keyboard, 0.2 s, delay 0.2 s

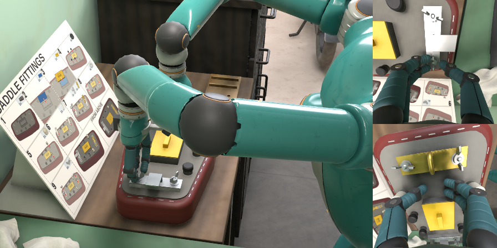R -24 833 1228, 0 100 0, 97 0 -25, 32, tips 0 -24 144, 12 25 145, -12 25 145. L -95 810 1027, 0 100 0, -21 0 -98, 16, tips 0 17 145, 12 -16 146, -12 -16 146. Base. Camera 912, 1 56 83, 100 -1 0

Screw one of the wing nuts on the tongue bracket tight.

R> z8
